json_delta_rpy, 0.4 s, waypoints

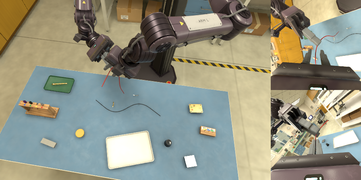R 537 293 335, 0 99 -13, 75 -9 -66, 1. L 561 321 354, 28 -50 -82, -40 71 -58, 30. Camera 719 678 895, -30 -38 -88, -81 59 2

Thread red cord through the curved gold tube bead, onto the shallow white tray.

{"right": {"position": {"x": 0.3, "y": 0.0, "z": 0.1}, "rotation": {"roll": 0.0, "pitch": -0.1, "yaw": -0.1}, "grip": 0.00}, "left": {"position": {"x": 8.5, "y": 14.3, "z": 10.8}, "rotation": {"roll": 0.1, "pitch": -0.3, "yaw": 0.2}}}
